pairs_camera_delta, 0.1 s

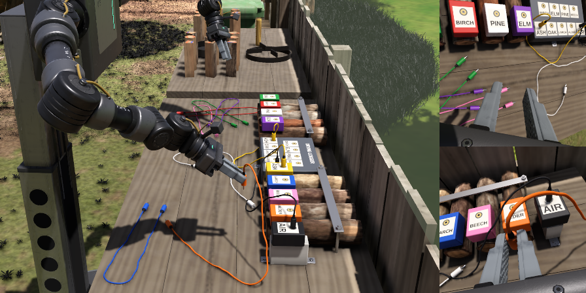R 53 76 1401, 81 54 22, -3 42 -91, 12. L 25 -344 2086, 31 95 -4, -38 9 -92, 27. Base. Camera 1701, 0 -91 -42

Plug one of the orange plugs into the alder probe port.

R: position x=+13 y=+1 z=-3 grip=-12 | L: position x=+0 y=+0 z=+0 | base forward=+0 left=+0 turn_left=+0.0
